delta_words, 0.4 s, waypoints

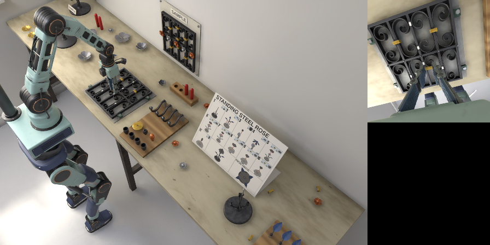R -388 1386 1286, -1 100 -1, 65 -1 -76, 22. Base. Camera 1468, 0 80 60, 100 0 0

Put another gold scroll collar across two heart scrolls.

R left 9 down 23 away 17 ccw 1 close 22 B500500500
